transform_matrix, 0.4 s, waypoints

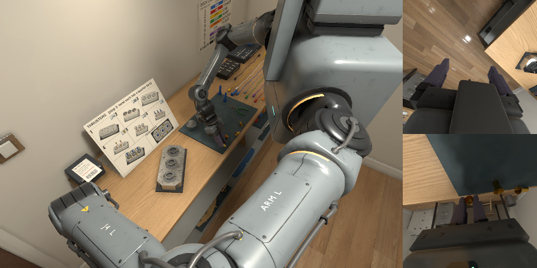R 194 -234 48, -44 28 -85, -49 -87 -3, 18. L 480 374 269, 0 0 -100, 0 -100 0, 94. Base. Camera 249 529 951, 5 -67 -74, -100 -7 0
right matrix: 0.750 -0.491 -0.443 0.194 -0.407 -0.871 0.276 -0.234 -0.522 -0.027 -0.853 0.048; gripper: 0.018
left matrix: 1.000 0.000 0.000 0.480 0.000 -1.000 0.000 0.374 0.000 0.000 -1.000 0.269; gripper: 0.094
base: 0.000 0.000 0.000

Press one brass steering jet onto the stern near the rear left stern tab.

right matrix: 0.928 -0.342 -0.150 0.260 -0.298 -0.920 0.255 -0.189 -0.225 -0.192 -0.955 0.102; gripper: 0.000
left matrix: 1.000 0.000 0.000 0.480 0.000 -1.000 -0.001 0.374 0.000 0.001 -1.000 0.269
